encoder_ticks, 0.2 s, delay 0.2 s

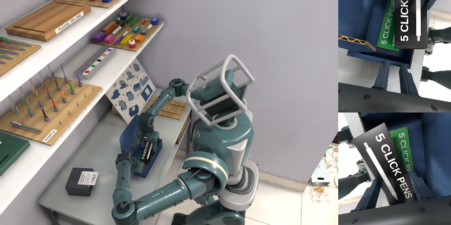R joints 81 19 -88 103 82 -91 -6, 399 -17 849, 0 0 -100, 100 -2 0, 59. L joints 86 52 -102 115 96 -55 -32, 400 117 830, 0 -44 -90, -100 1 0, 21. Torso joints 325. Base. Camera -53 819 1984, 27 -68 -68, -93 -36 -1
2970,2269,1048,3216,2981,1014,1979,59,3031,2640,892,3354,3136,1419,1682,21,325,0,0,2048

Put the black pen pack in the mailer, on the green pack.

2922,2228,1019,3120,2928,1064,1929,51,3022,2632,882,3346,3122,1423,1685,20,324,0,0,2048
